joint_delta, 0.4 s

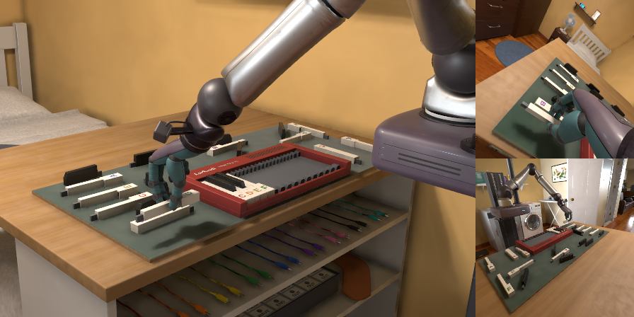R joints -89 57 -41 99 -2 16 69, 407 408 74, 0 0 -100, 100 2 0, 8, tips 15 35 124, 24 58 125, 6 58 125, -9 41 58, -21 41 52. Torso joints 727. Base. Camera -356 1037 496, 65 -69 -32, -72 -69 3

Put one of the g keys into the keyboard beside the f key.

R480499418540565661668492t501512497i499494498m499494497r499502498l500501498 B500500500
